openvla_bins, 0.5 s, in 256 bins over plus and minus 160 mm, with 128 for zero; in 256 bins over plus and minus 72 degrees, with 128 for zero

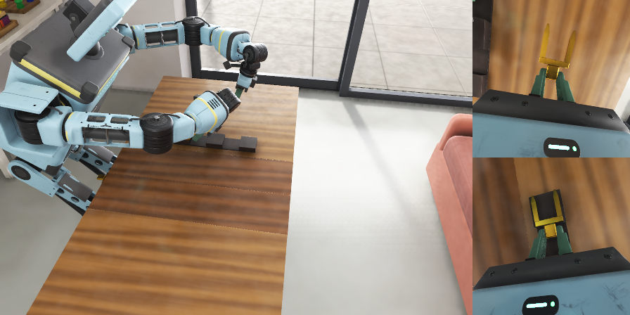R -149 -84 1437, -57 53 63, 17 -67 72, 21. L 1 -241 1523, -33 66 67, 14 -67 73, 21. Base. Camera 1691, 0 -73 -68

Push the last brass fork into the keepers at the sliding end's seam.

128 111 112 128 128 128 0 128 128 128 128 128 128 0 128 128 128
